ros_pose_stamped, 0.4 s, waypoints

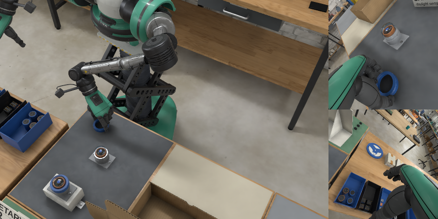R 560 15 1218, 0 0 -100, 100 0 0, 96, tips 15 -12 123, 21 106 124, 4 106 125, -13 107 122, -28 104 102. L 431 247 896, 1 1 -100, -17 -99 -1, 36, tips 15 -12 124, 15 -83 126, 6 -43 74, -10 -40 66, -21 -39 60. Base. Camera 913 952 2017, -48 -39 -78, -63 78 0
right_pose: {position: {x: 0.5600, y: 0.0150, z: 1.2175}, orientation: {x: -0.707, y: -0.707, z: 0.000, w: 0.000}}
right_gripper: {position: 0.0960}
right_thumb: {thumb_x: 0.0150, thumb_y: -0.0120, thumb_z: 0.1231}
right_index: {index_x: 0.0211, index_y: 0.1056, index_z: 0.1242}
right_middle: {middle_x: 0.0039, middle_y: 0.1063, middle_z: 0.1253}
right_ring: {ring_x: -0.0125, ring_y: 0.1067, ring_z: 0.1216}
right_little: {little_x: -0.0281, little_y: 0.1044, little_z: 0.1022}
left_pose: {position: {x: 0.4312, y: 0.2468, z: 0.8964}, orientation: {x: -0.996, y: 0.084, z: -0.002, w: 0.007}}
left_gripper: {position: 0.0356}
left_thumb: {thumb_x: 0.0154, thumb_y: -0.0125, thumb_z: 0.1245}
left_index: {index_x: 0.0147, index_y: -0.0828, index_z: 0.1257}
left_middle: {middle_x: 0.0060, middle_y: -0.0434, middle_z: 0.0741}
left_ring: {ring_x: -0.0097, ring_y: -0.0401, ring_z: 0.0657}
left_little: {little_x: -0.0211, little_y: -0.0388, little_z: 0.0597}
base: {forward: 0.0000, left: 0.0000, turn_left: 0.000}

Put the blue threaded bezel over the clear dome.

right_pose: {position: {x: 0.5599, y: 0.0150, z: 1.2177}, orientation: {x: -0.707, y: -0.707, z: 0.000, w: 0.000}}
left_pose: {position: {x: 0.4317, y: 0.2473, z: 0.8965}, orientation: {x: -0.996, y: 0.084, z: -0.002, w: 0.007}}
left_gripper: {position: 0.0186}
left_thumb: {thumb_x: 0.0155, thumb_y: -0.0293, thumb_z: 0.1222}
left_index: {index_x: 0.0160, index_y: -0.0670, index_z: 0.1233}
left_middle: {middle_x: 0.0060, middle_y: -0.0434, middle_z: 0.0688}
left_ring: {ring_x: -0.0096, ring_y: -0.0401, ring_z: 0.0604}
left_little: {little_x: -0.0202, little_y: -0.0392, little_z: 0.0554}
base: {forward: 0.0001, left: -0.0002, turn_left: 0.000}
